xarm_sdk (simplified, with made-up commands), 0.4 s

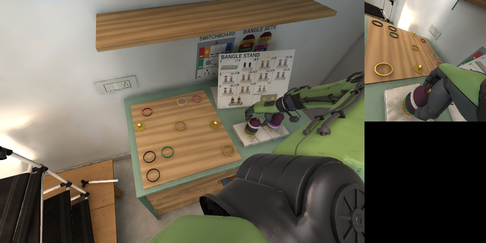R 285 -608 112, 1 1 -100, 91 41 1, 54, tips 14 11 125, 21 80 126, 4 79 126, -13 73 121. Base. Head -37 53. Camera 109 -45 749, 48 -36 -80, -60 -80 0
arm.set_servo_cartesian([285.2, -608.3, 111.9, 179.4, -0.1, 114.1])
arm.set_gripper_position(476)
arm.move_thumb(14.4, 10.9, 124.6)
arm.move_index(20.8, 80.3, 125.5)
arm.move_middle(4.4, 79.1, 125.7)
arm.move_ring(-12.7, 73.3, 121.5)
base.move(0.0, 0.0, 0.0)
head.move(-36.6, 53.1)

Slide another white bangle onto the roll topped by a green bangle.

arm.set_servo_cartesian([285.3, -608.5, 86.7, 179.2, 0.2, 99.7])
arm.set_gripper_position(343)
arm.move_thumb(14.1, 18.5, 124.1)
arm.move_index(21.3, 75.7, 125.1)
arm.move_middle(3.7, 75.6, 124.6)
arm.move_ring(-12.7, 74.1, 121.5)
